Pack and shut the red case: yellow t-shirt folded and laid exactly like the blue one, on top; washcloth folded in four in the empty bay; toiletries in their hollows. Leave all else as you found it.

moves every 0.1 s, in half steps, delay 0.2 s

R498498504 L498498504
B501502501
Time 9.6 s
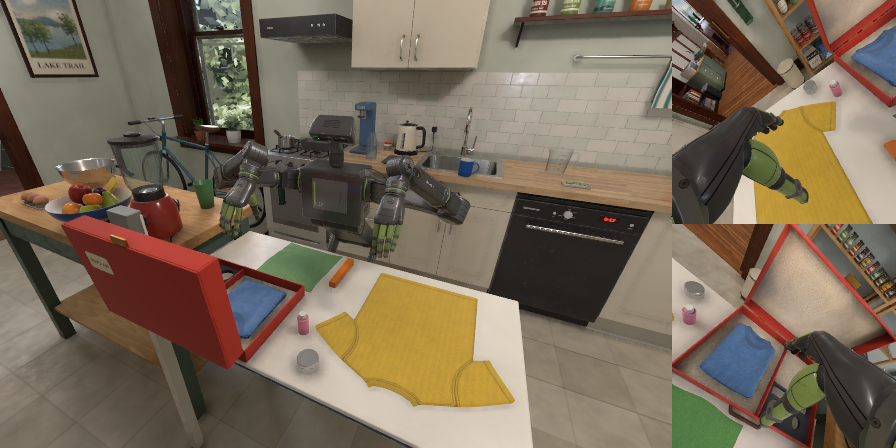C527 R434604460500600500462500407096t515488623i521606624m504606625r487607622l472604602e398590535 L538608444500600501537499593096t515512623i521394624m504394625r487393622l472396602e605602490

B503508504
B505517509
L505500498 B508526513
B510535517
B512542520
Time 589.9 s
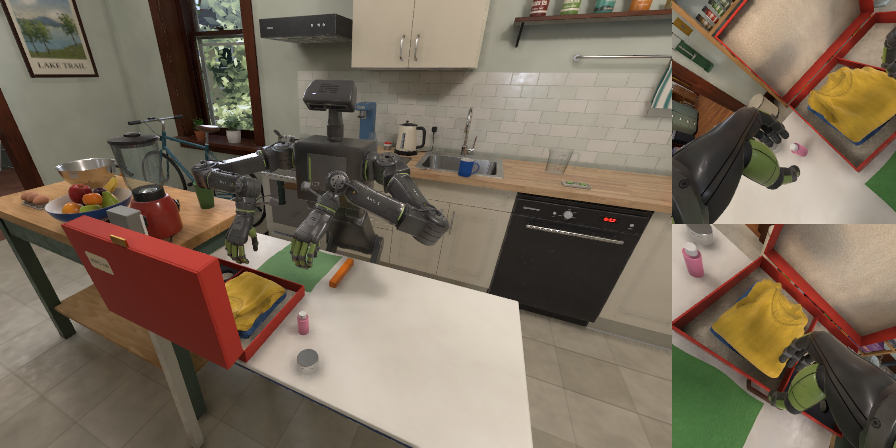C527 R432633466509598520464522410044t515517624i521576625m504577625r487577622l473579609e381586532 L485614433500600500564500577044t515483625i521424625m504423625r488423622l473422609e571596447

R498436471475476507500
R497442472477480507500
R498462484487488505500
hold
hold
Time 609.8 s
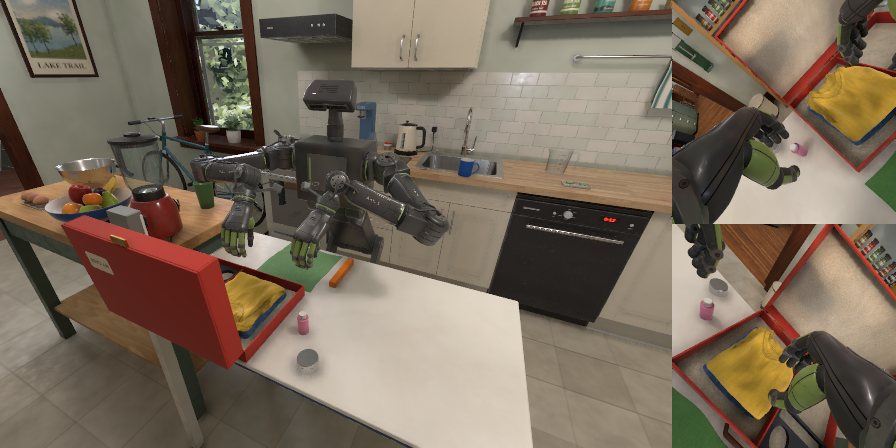C527 R435619451500600500483500402043t515518624i521576625m504577625r487577622l473579609e382579528 L485614433500600500564500577044t515483625i521424625m504423625r488423622l473422609e571596447

R503494508497500501500 B466497498
R502492510 B456497497
B447496496
B441496496
B437495496
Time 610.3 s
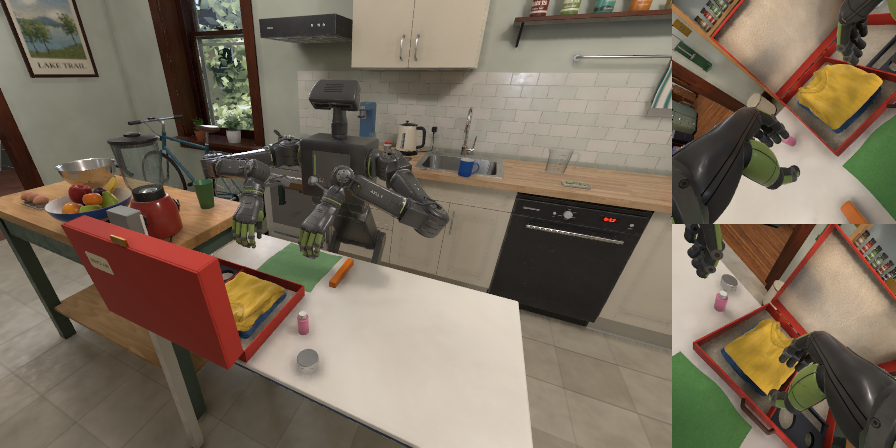C527 R439619464500600500482500402043t515518624i521576625m504577625r487577622l473579609e387579542 L489615446500600500565500576044t515483625i521424625m504423625r488423622l473422609e576596459

B435495496
R500500500 B435495496
B438495496
B442495496
B449496496
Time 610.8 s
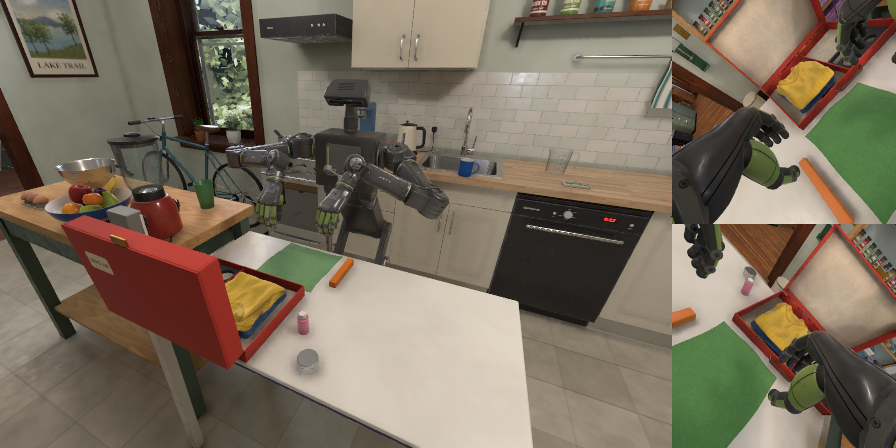C527 R450619501500600500480500402043t515518624i521576625m504577625r487577622l473579609e399580575 L500614482500600500566500575044t515483625i521424625m504423625r488423622l473422609e586596490

B458497497
B468498497
B478498498
B490499499
hold
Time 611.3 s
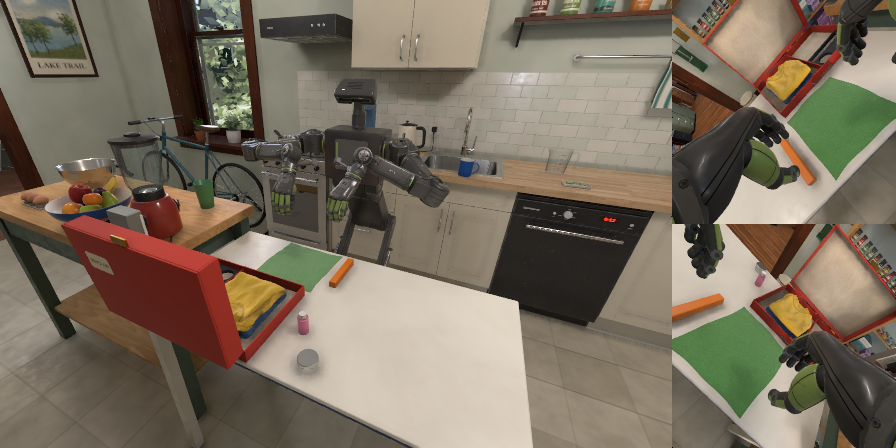C527 R458619525500600499479499402043t515518624i521576625m504577625r487577622l473579609e408580601 L508614504500600500567500574044t515483625i521424625m504423625r488423622l473422609e594596513

hold
hold
hold
hold
hold
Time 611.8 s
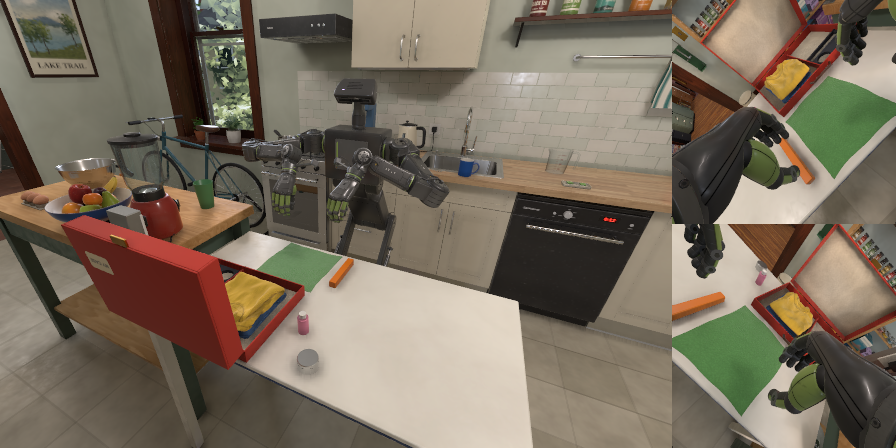C527 R458620524500600500479500402043t515518624i521576625m504577625r487577622l473579609e409580604 L507615504500600500567500574044t515483625i521424625m504423625r488423622l473422609e594596516

hold
hold
hold
R503522508497502501500t500503500i500497500m500497500r500496500l500497500 L496526509497498501500t500495500i500503500m500503500r500503500l500504500
R506546516t500505500i500495500m500495500r500495500l500495500 L490554518i500505500m500505500r500505500
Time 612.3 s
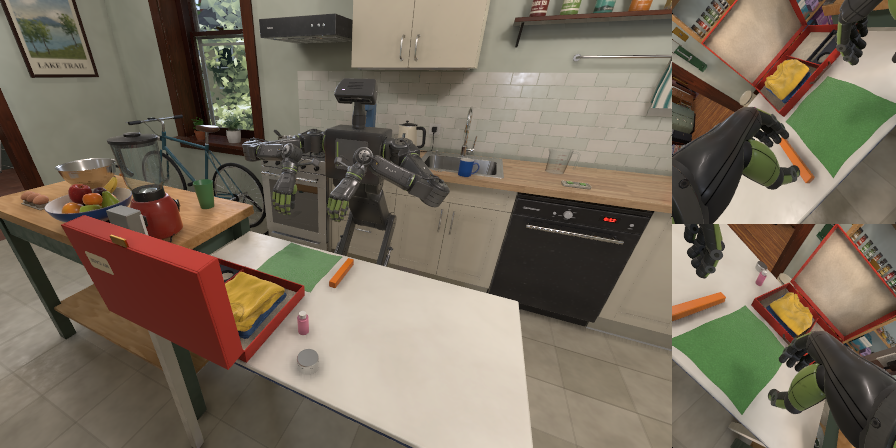C527 R458619525500600500479500402043t515518624i521576625m504577625r487577622l473579609e409580604 L508614505500600500567500574044t515483625i521424625m504423625r488423622l473422609e595596516

R506558520497504501500t500501500i500499500m500498500 L487566520497498503500
R505558518497504501500t500510498i500496499m500498499 L486564518497496503500t501492499i500503500m500501500
R505558518497504503500t499500500i500500501m499500500 L488564517497496503500t500499500i500501500m500501500
R507558518497504503500t501510498i500495499m500497499 L488564519495498502500t500501500
R507558518496504500500t500497501i500501501m500501501e502530510 L488566519496498500500
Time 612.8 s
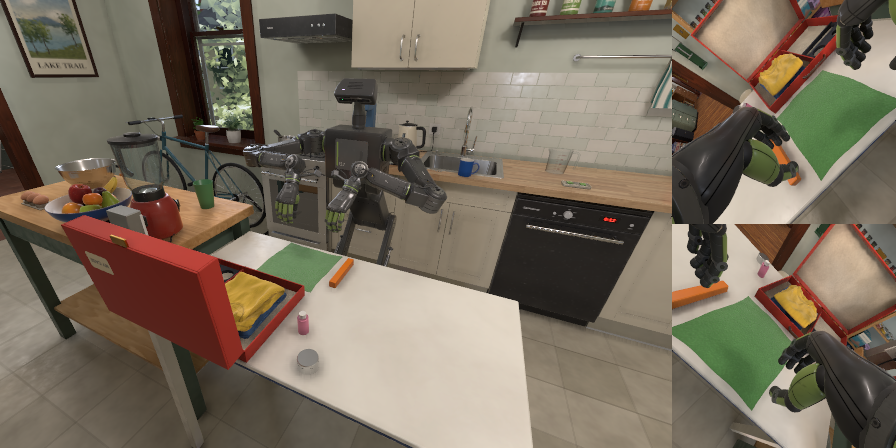C527 R459632529499600497476497403032t515525624i521571625m504573625r487572622l472574609e409586606 L505629508498600497565503576032t516475624i521429625m504428625r488428621l472426609e594603518

R506556516497502501500i500501500m500499501 L488562517497496501500
R504550511497502501500 L493552510
R503542503m500499500 L498544505
R502538501 L501540503e508510508
R502536501 L501538503
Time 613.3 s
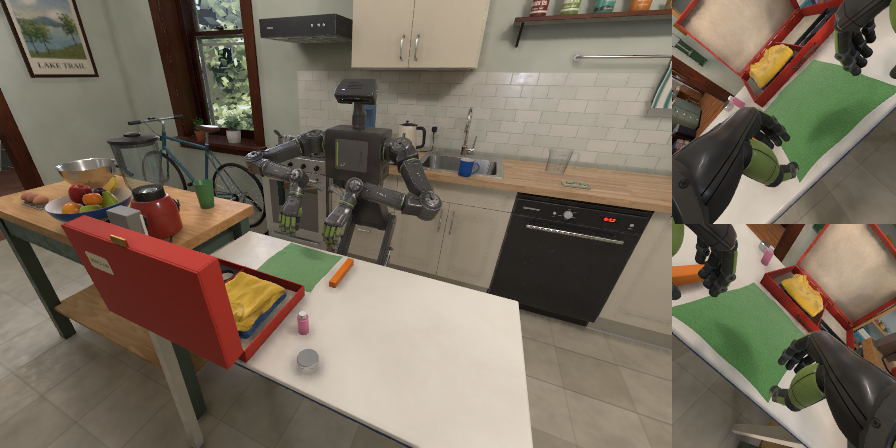C527 R461648532497600494474494404034t515523624i521572625m504572626r487572622l472574609e409595608 L502646511498600495563505578034t515477625i521429625m504429625r488428621l472426609e593613522

R501538503 L502536501
R499536502 L502534501
R499520502 L501520503
R502504501 L502506501
hold
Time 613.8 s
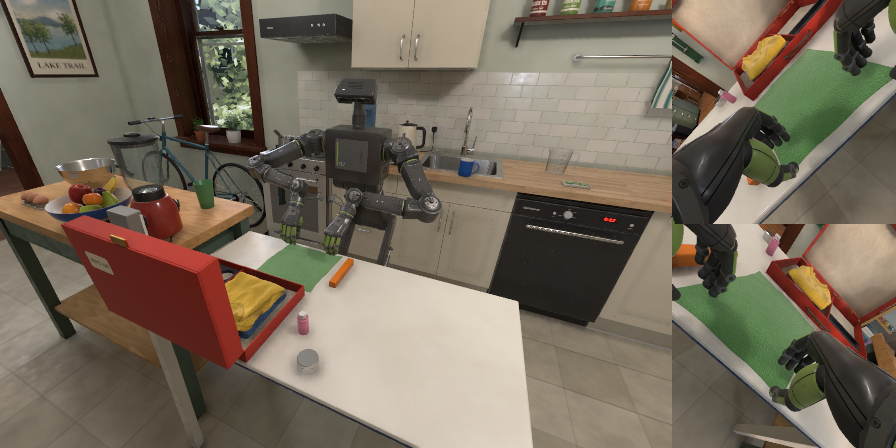C527 R461658532497600495474494404034t515522624i521572625m504571625r487572622l472574609e411600609 L502656511498600495563505578034t515477625i521429625m504429625r488428621l472426609e595616525

hold
R499504502 L501504503
R499512502 L501512503
R499514502 L499514502
R502512501 L499512502
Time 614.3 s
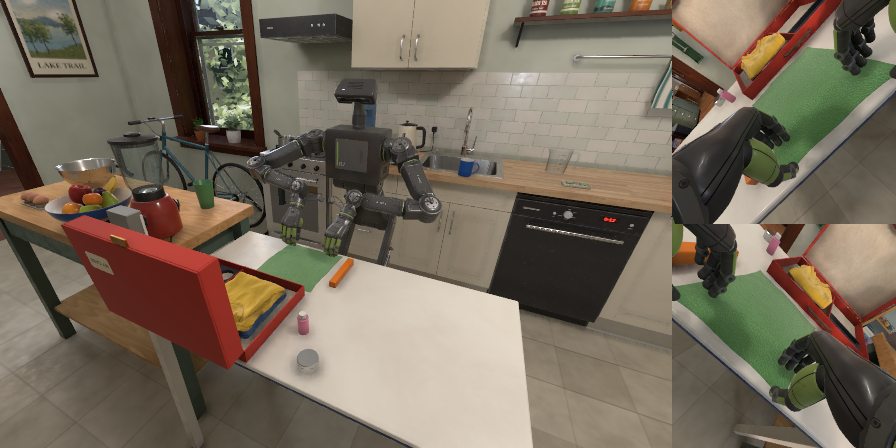C527 R461659532497600494474494404034t515522624i521572625m504571625r487572622l472574609e411601609 L502657511498600495563505578034t515477625i521429625m504429625r488428621l472426609e595617525

R502508501 L502508501
R502506501 L502506501
R501504503
R501502503e500494496 L499502502
Re500494496
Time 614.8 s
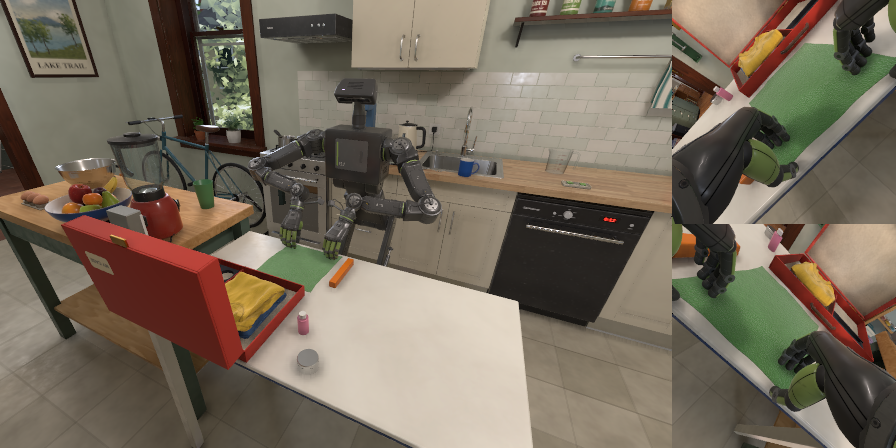C527 R461662532497600494474494404034t515522624i521572625m504571625r487572622l472574609e411603610 L502661511498600495563505578034t515477625i521429625m504429625r488428621l472426609e595618526

hold
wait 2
R500502500t500504500i500495500m500495500r500495500l500495500 L502500501t500495500i500505500m500505500r500505500l500506500
L500502500
R499502497t500505500i500495500m500495500r500495500l500495500 L499502497t500494500i500505500m500505500r500505500l500505500
R498504495t501506500i500495500m500495500r500495500l500495500 L497502497t500495500i500505500m500505500r500505500l500505500
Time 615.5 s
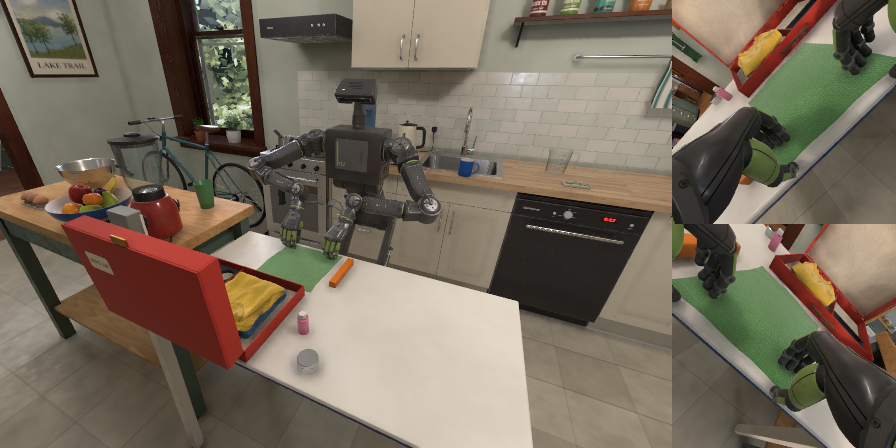C527 R461662532497600495474494404033t515523624i521571625m504570625r487571622l472573609e411602609 L502661511498600495563505578032t515477625i521430625m504430625r488429622l472427609e595619526

R497504492i500495500m500495500r500495500l500495500 L496502494t500495500i500505500m500505500r500505500l500505500
R497504492t501508500i500495500m500494500r500494500l500495500 L496504494t500494500i500505500m500505500r500505500l500505500
R495504491t501510499i500495500m500494500r500494500l500495500 L496504494t500494500i500505500m500505500r500505500l500505500
R495506491t501512499i500495500m500494500r500494500l500495500 L496504494t500494499i500505500m500505500r500505500l500505500
R495506491t501512499i500495500m500494500r500494500l500495500 L496504494t500493499i500505500m500505500r500505500l500505500
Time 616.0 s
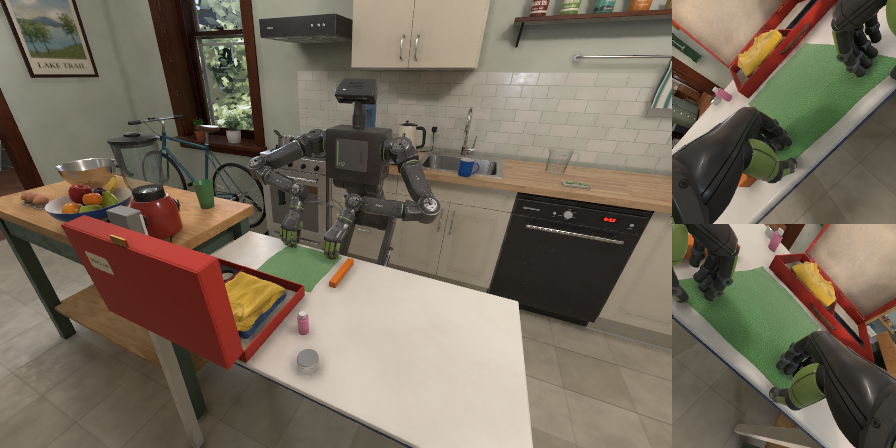C527 R461662531497600495474495404026t514521626i521562625m504562626r487562622l472565609e412602608 L501661511497600495563505577018t515471625i521439625m504438625r488438622l472436609e594619526

R498504495t500508500i500494500m500494500r500494500l500495500 L496504494t500493500i500505500m500505500r500505500l500505500
R498504495t500507500i500494500m500494500r500494500l500495500 L496502494i500506500m500505500r500505500l500505500
R498504495t500508499i500494499m500494499r500494500l500495500 L498502495t501495500i500506500m500505500r500505500l501505500
R496506494t500509499i500494499m500494499r500494500l501494500 L498504495t500493500i500506499m500505500r500505500l501505500
R498504495t500508499i500495499l501494500 L497504497t500493500i500505499m500505500r500505500l500505500
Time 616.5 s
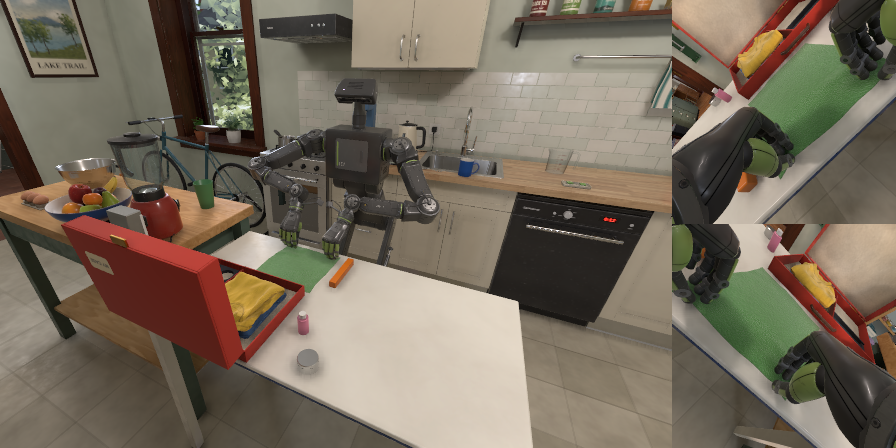C527 R460662529497600495474494404005t515533625i521554626m504552626r487552622l472557609e412602608 L500661509498600495563505578002t514463625i521446626m504446625r488446622l472444609e593619526

Rt500506500i500496499m500498500 L499504497t500492499m500504500r500505500l500504500
Rt501507499 Lt501489496i499506498m501503499r500503500
Rt501508499 Lt504470487i498516493m501508496
Rt502512496i499496499m501497499 Lt506456476i497525487m502512493
Rt504529487i498486494m501492496 Lt508453472i497527485m501513492
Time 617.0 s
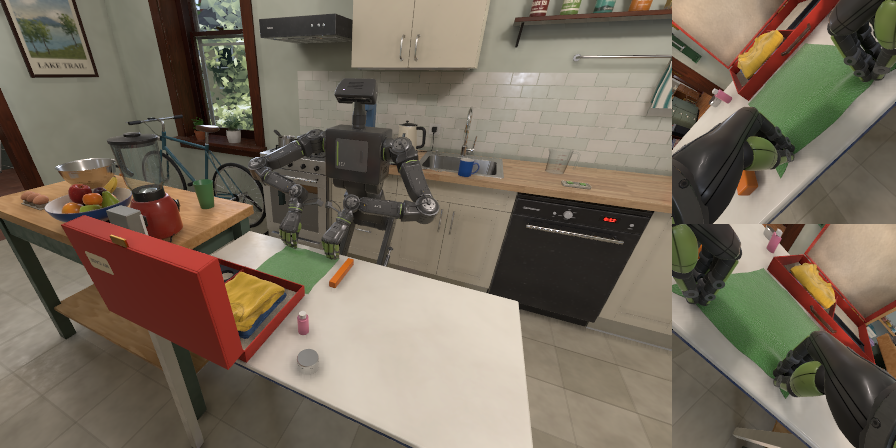C527 R460662528497600494474494404000t514539626i522549625m504547626r487547622l473549609e412602607 L499661508497600495563505578000t514459626i521450626m504452626r488453622l472451609e593619525

Rt506542475i497477488m501488493 Lm502512493
Rt508543472i498474486m501488492 Lt508459474i496527485
hold
hold
hold
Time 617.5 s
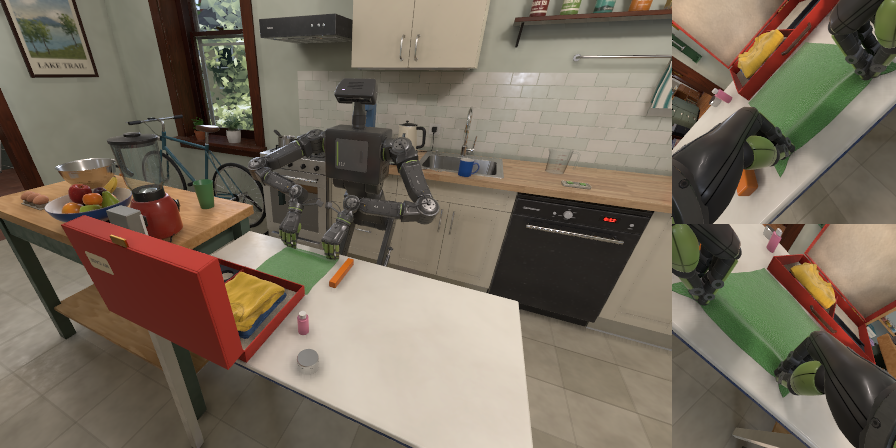C527 R460662528497600494474494404000t514546624i521551626m505546625r487547622l473549609e412602607 L499661508497600495563506578000t514451624i522450625m504453625r488453622l472451609e593619526

Rt507539474
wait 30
R499498502 L501498503
R500494504 L500494504
R500490504 L501490503
R501488503 L501488503m501513492
R501488503 L503488503
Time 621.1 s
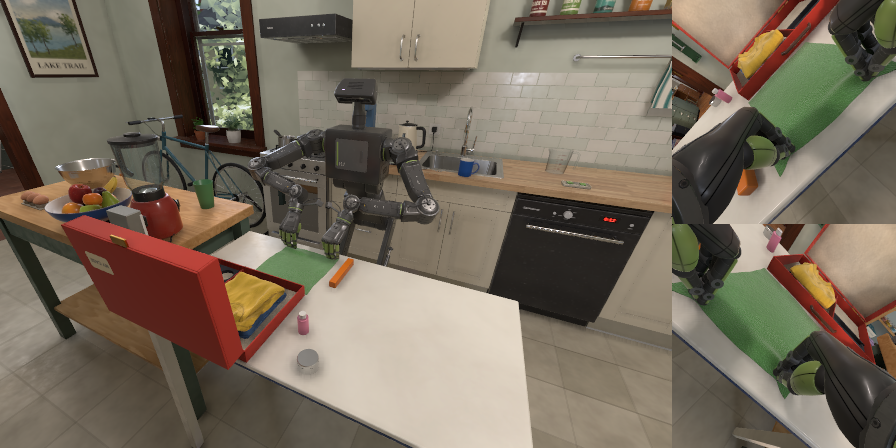C527 R460662528497600494474494404000t514547623i522550626m504546625r487547622l473549609e412602607 L499661508498600495563505578000t514451624i522451625m504453625r488453622l472451609e593619526

R503488503 L503488503
R503484503 L503484503
R503482503t501496502i499500500m500504501r500504500l500504500 L502482505t501506501i499499500m500497500r500496500l500496500
R500480504 L500480504t500507500i500498500m499496500
R502480505 L501480503m499497501
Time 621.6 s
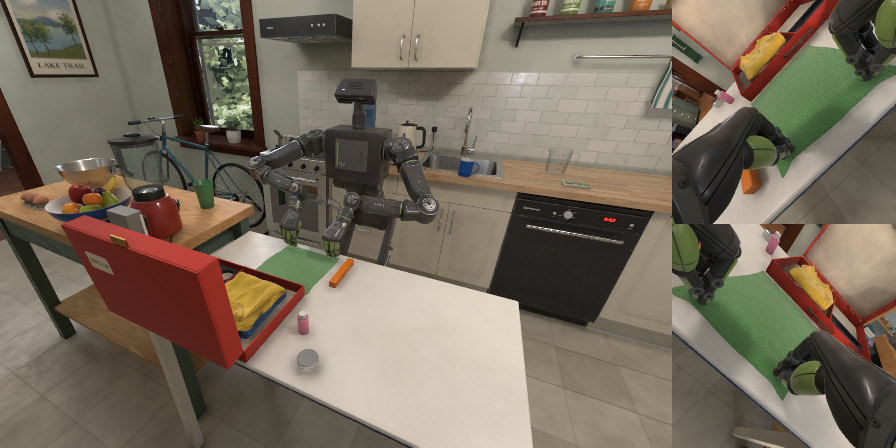C527 R460659529497600494474494404000t514547623i522550626m504546625r487547622l473549609e412601607 L499658509498600495563506578000t514451624i522451625m504453625r488453622l472451609e593618525

R503480503t500499499i500498499m499502500 L503480503t500497497i500505498m499499500
R503482503t500502499 L503482503t500497498i500504499
R503488503t500505498i500496499m500500499 L503488503t500498499i500502500
Li499502500
Rt501503499i500497499
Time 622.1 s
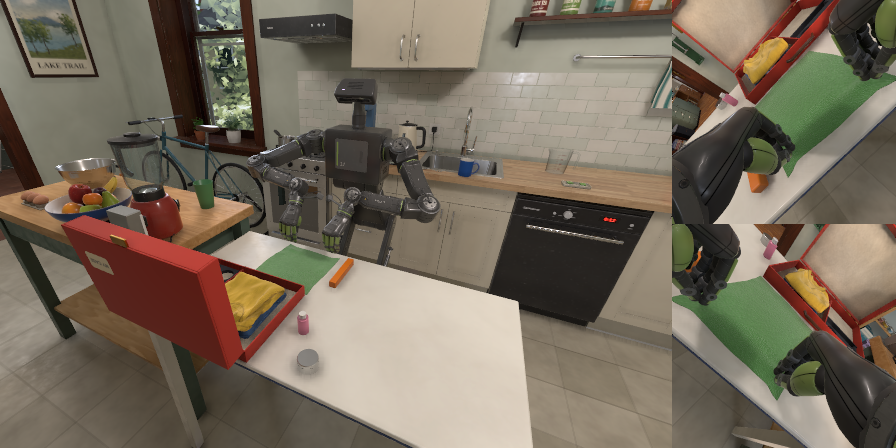C527 R460655529497600494474494404000t514542624i521552626m504550625r487550622l473553609e411599607 L500653509497600495563506577000t514455623i523449626m503450625r488449622l472447609e593616524

Rt501502499m500499500
hold
Rt500503499
hold
hold
hold
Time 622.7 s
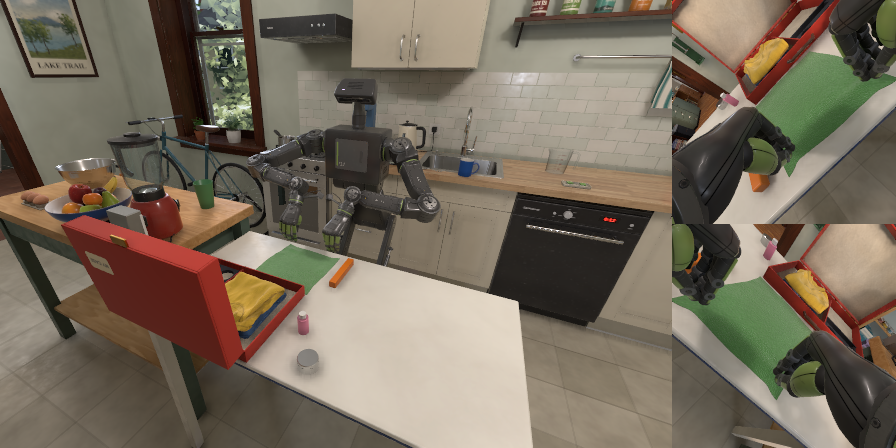C527 R460654529497600494474494404000t514543624i522552626m504550625r487550622l473553609e411599607 L500653510498600495563505578000t514456623i523449626m504450625r488449622l472447609e593616524

hold
hold
hold
hold
hold
Lm501501500
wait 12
Li500501500
hold
Lt500498499
Lm499500500
hold
hold
hold
Lm501500500
hold
hold
hold
Lm500501500
hold
hold
R500500500 L500500500t500498499i501500500
Rt500496500i500504501m500505501r500506500l499505501 L499500497t500504500i501495501m500495500r499494501l499495501
R500502500503500499500t500483501i501515502m500516501r500515501l498514501 L499502497t500518501i502483502m499487501r500488500l498484501
R498502499t500474500i501523500m499527502r500524500l499522500 L499502497t500527501i500474501m499477502r500478501l498478501
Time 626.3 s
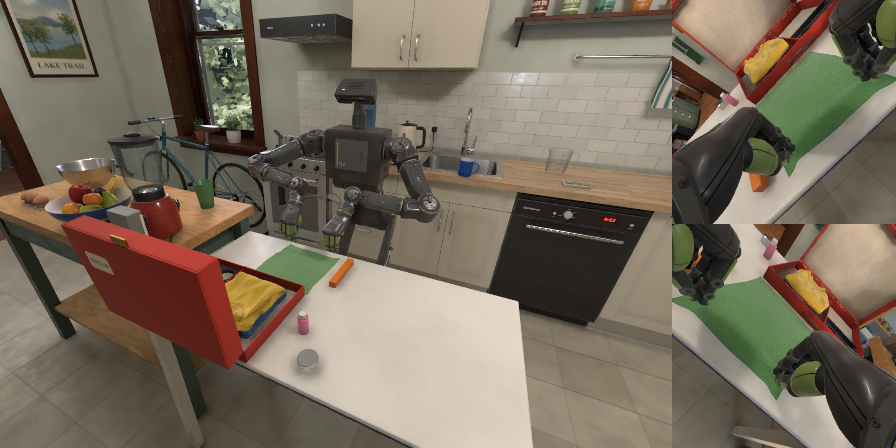C527 R460654529497600494474494404000t514543624i522552626m504550625r487550622l473553609e411599607 L500653509498600495563506578000t514457623i523449626m504450626r488449622l472447609e593616524

R498502499500502500500t500478500i499521499m500518500r500517499l501519499 L498502499500498500500t500523501i500476501m500478500r501484500l501483500
R498502499500502500500m500512499r500510499 L500502500i499484499r500490499l501490499
R500502500r500506500l501506499 L500502500503498499500i498494498r500493499l502494499e497496497
R500502500t501499500i499501499r500504500 L499502497t501501500e498494495
R501502498501502498500 L499502497r500496500
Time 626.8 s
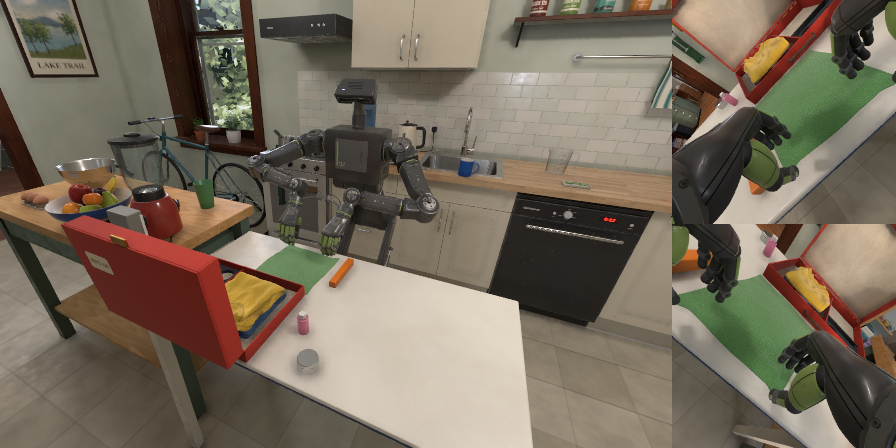C527 R460655529498600496473495404043t514517625i522576626m504575626r487574622l472577609e411599607 L499654508498600495562505578045t514483624i523423628m503425626r488428622l471424610e592616524

R501502498 L499502497
R500500500 L499500497t501499500i499501499
R498502499502500501500 L499500497500498500500
R498502499 L498502499
R500502500500502500500 L498502499
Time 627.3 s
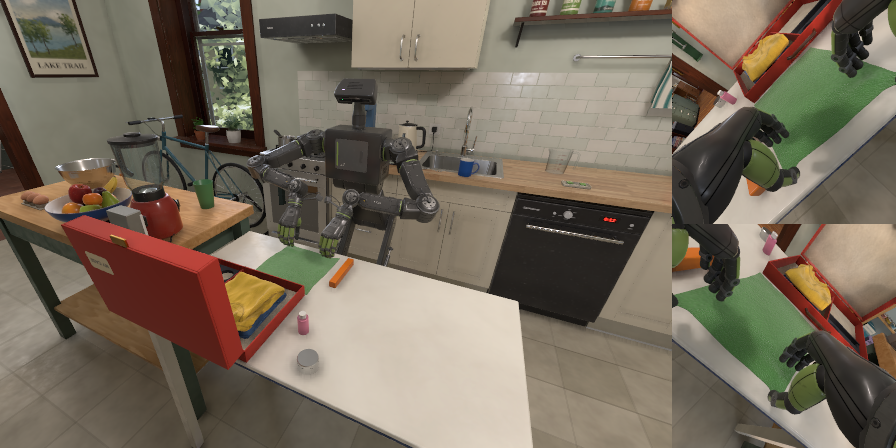C527 R460656528499600496472496404046t515516624i521577625m504577626r487578622l472580609e411600607 L499655507498600496562504578047t515484624i521422626m503423626r488422622l473421609e592616524

R500502500 L501502498503500499500
R498502499 L501502498
R498500499501500498500 L499502497
R500502500 L498502499500498500500
R501502498502502501500 L501502498
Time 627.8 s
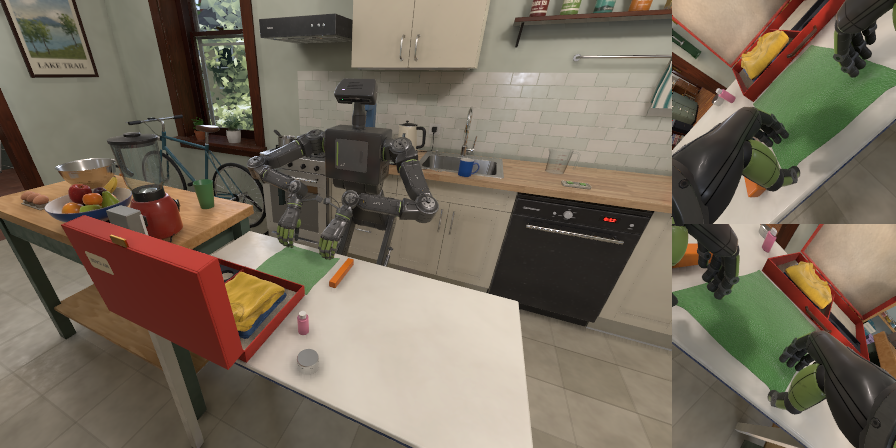C527 R459658528498600497471497404046t515516624i521577625m504577626r487578622l472580609e412600606 L499656507499600498561503579046t515484624i521423625m503423626r488422622l473420609e591616524

L501502498
R500498500500500500500
hold
hold
hold
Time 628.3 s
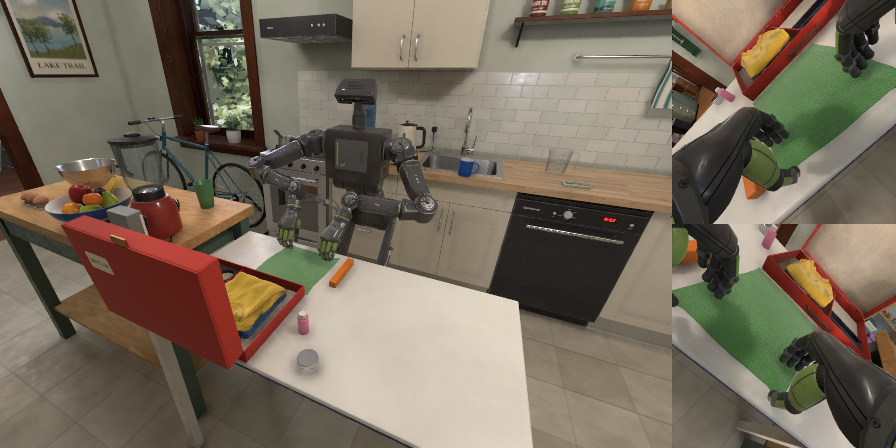C527 R459658527499600498471498404046t515516624i521577625m504577626r487578622l472580609e412600606 L498657506499600498560503580046t515484624i521423625m503423626r488422622l473420609e591617524

R502504501e502498496 L499504502
R502512501e502500496 L501510503
R502514501 L502514501
R501512503 L502514501
R501508503 L501508503
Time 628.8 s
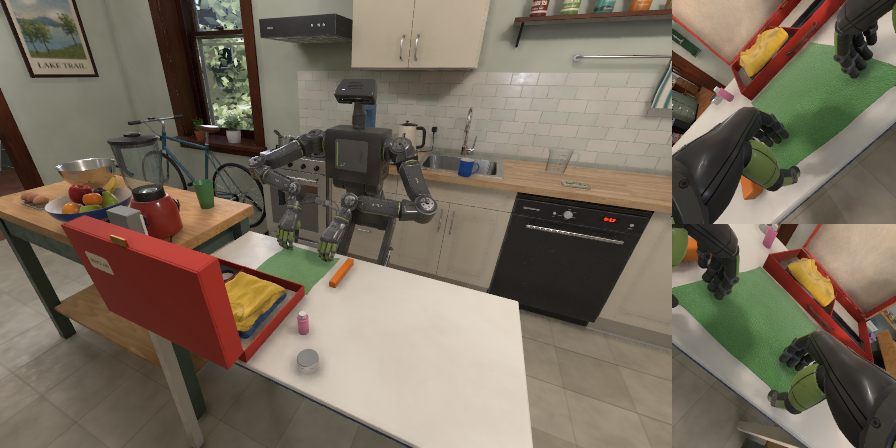C527 R459660527499600498471498404046t515516624i521577625m504577626r487578622l472580609e412600605 L498659506499600498560503580046t515484624i521423625m503423626r488422622l473420609e591617524

R499506502 L501504503
R500504500 L500504500
R502504501 L500504500
hold
hold
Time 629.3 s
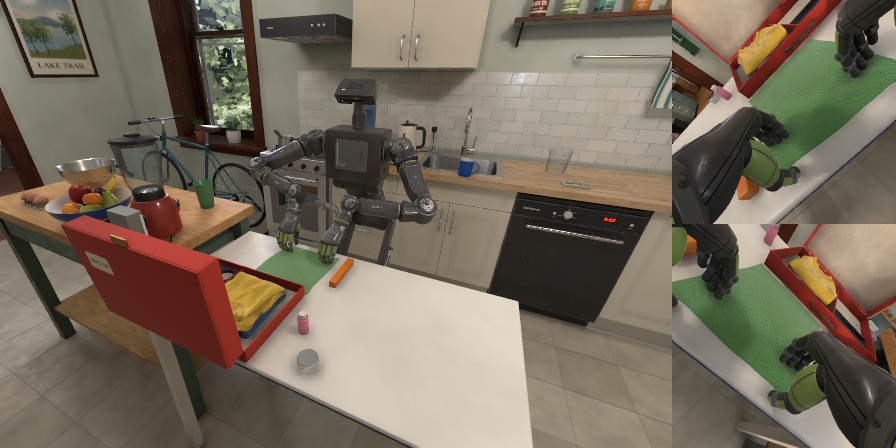C527 R459662527499600498471498404046t515516624i521577625m504577626r487578622l472580609e413601606 L498661506499600498560503580046t515484624i521423625m503423626r488422622l473420609e591618525

Lt500499501
hold
Rt501506500i500495500m500494500r500495500l500494500 Lt500495500i500504500m501506499r500505500l500504500
hold
R500502500i500495500m500494500r500495500l500494500 L502504501500500500500t500494500i500504500m500505500r500505500l500504500
Rt500505500i500496500m500494500r500495500l500495500 Li500504500m500504500r500505500l500504500
Rt500505500i500496500m500494500r500495500l500495500 Li500504500m500504500r500505500l500504500
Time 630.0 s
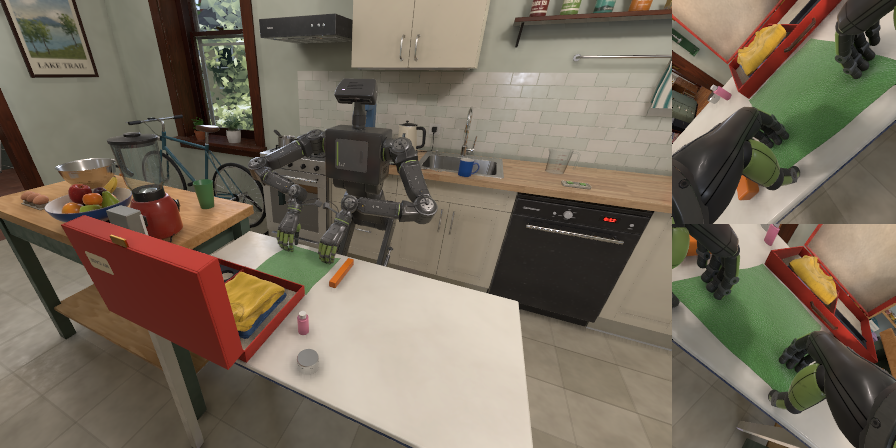C527 R459662527499600498471498404040t515518625i521573625m504573626r487574622l472575609e413601605 L498661506499600498561502580042t515483624i521426625m504428625r488426622l472424609e591618525

Rt500505500i500496500m500494500r500495500l500495500 Lt500494500i500504500m500505500r500505500l500504500
Rt500506499i500496500m500494499r500495500l500495500 Lt500493499i500504500m500505500r500505500l500505500
Rt500507499i500496500m500494499r500495500l500495500 L500504500i500504500m500505500r500505500l500505500
Ri500496500m500494500r500495500l500495500 Lt500493500i500504500m500505500r500505500l500505500
Rt500505500i500496500r500495500l500495500 Li500504500m500505500r500505500l500506500
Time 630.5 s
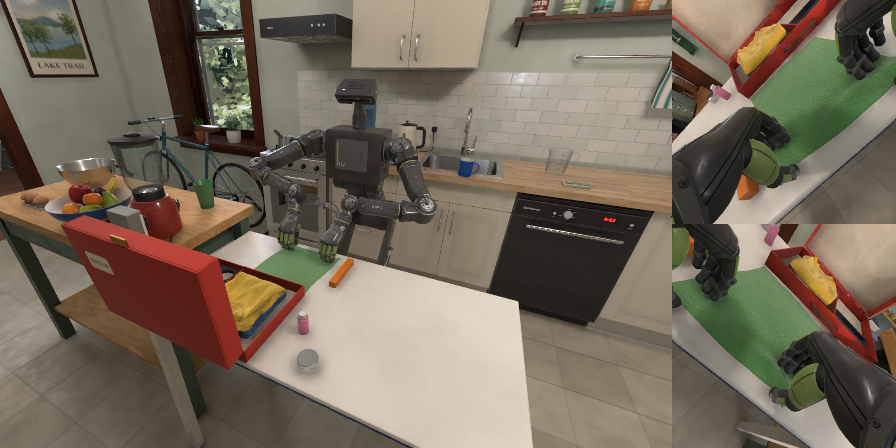C527 R459662527499600498471498404029t515522625i521567625m504564625r487566622l472567609e413601605 L498661506499600499561502579032t515480625i521432625m504434625r488433622l472430609e590618525

Ri500496500m500495500r500495500l500495500 Lt501495500i500504500m500505500r500505500l500506500
Rt500504500i500496500m500495500r500495500l500495500 Lt501493500i500504500m500505500r500505500l500506500
Rt501505500i500495500m500495500r500495500l500495500 Lt501493499i500504500m500505500r500506500l500506500
Rt501506500i500495500m500495500r500494500l501495500 Lt500492499i500504500m500505500r500506500l500506500
Rt500506500i500495500m500495500r500494500l501495500 Lt500493499i500505500m500505500r500506500l501506500
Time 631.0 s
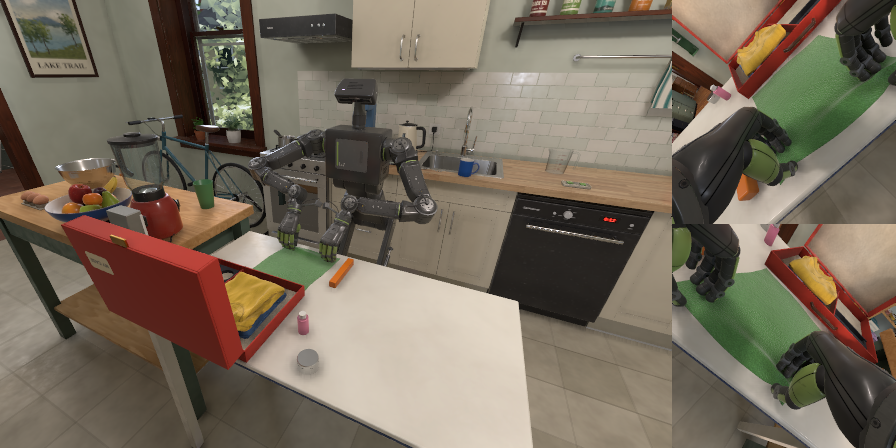C527 R459662527499600498471498404016t514527624i521561625m504556625r487559622l472559609e413602605 L498661506499600498561502579020t515475625i521438625m504442625r488441622l472439610e590618525

Rt500506500i500495500m500495500r500494500l500495500 Lt500494500i500505500m500505500r500506500l501506500
Rt500506500i500495500m500495500r500494500l500495500 Lt500495500i500505500m500505500r500506500l500506500
Rt500507500i500495500l500496500 Lt500494500i500505500m500505500
Rt500508499i500494499 Lt500493500i500505500
Rt500509499i500494498 Lt500492499i500506499
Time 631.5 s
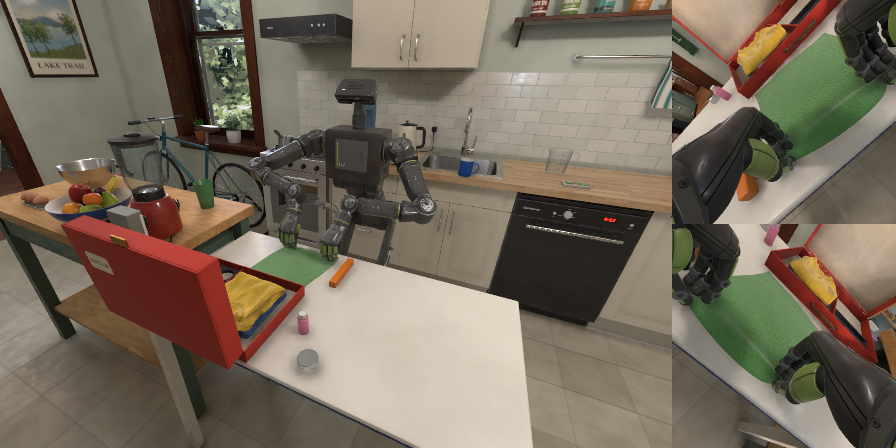C527 R459662527499600498471498404002t515534625i521554626m503548626r487549622l472551609e413601605 L498661506499600498561502579006t515468625i521445626m504449626r488451622l472448610e590618525

Rt501513496i500494498m501496498 Lt500495499m500502499
Rt503530487i499485493m502492495 Lt502478493i499511496m501507497
Rt506544475i497477488m502487492 Lt504463483i498518492m501511494
Rt507547472i495475487m501485491 Lt506454472i498523487m501515491
Ri493479489
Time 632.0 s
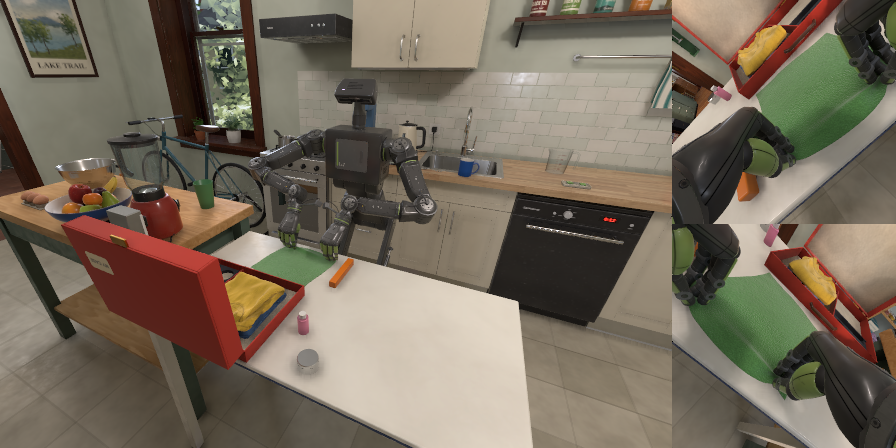C527 R459662527499600498471498404000t515536626i522551626m504548626r487547622l472549609e413601605 L498661506499600498561503579000t515465625i521450625m504451626r488453622l472450610e590618525

R497504501t507544473i495476487m501486492 L503504499t505460474
R496504498 L502504496i497523487m501515491
R495504498i496475487 L500506496
R495504496t507544473 L498506495t506462476
R495504496 L499504493
